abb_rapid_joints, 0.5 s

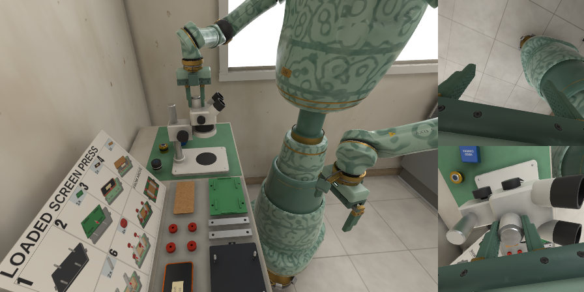R joints 53 18 -66 88 94 -119 21, 440 -75 1033, 0 1 -100, -98 19 1, 34. L joints -35 43 -15 113 46 -77 51, 138 338 847, 0 0 -100, 0 -100 0, 110. Torso joints 525. Base. Camera 536 637 1340, -20 -80 -57, -97 25 -2
T_ROB_R: MoveAbsJ [52.6,18.1,-66.1,87.9,93.5,-118.6,20.8], vmax, fine, tool0;
T_ROB_R: g_MoveTo 33.8;
T_ROB_L: MoveAbsJ [-34.8,42.8,-14.9,113.0,46.4,-76.8,50.6], vmax, fine, tool0;
T_ROB_L: g_MoveTo 110.0;
Set_torso [525.5];
Set_base [0.0,0.0,0.0];

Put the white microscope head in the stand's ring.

T_ROB_R: MoveAbsJ [51.8,17.8,-66.0,86.6,92.4,-117.4,19.4], vmax, fine, tool0;
T_ROB_R: g_MoveTo 23.7;
T_ROB_L: MoveAbsJ [-34.9,42.8,-14.9,113.0,46.3,-76.7,50.5], vmax, fine, tool0;
Set_base [0.0,0.1,0.0];
